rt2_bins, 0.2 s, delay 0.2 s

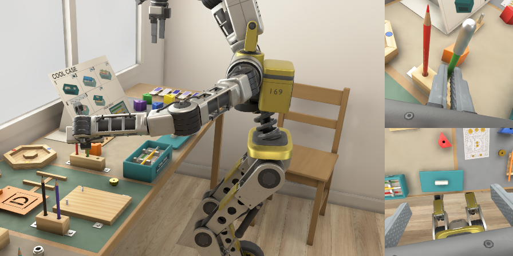R 402 -39 398, 0 0 -100, 0 -100 0, 110. L 541 345 104, 31 -78 -55, -93 -37 0, 6. Base. Camera 16 1530 654, 14 -92 -36, -98 -17 6

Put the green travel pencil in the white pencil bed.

0 128 128 128 128 128 128 0 122 126 144 149 130 123 255 128 128 128
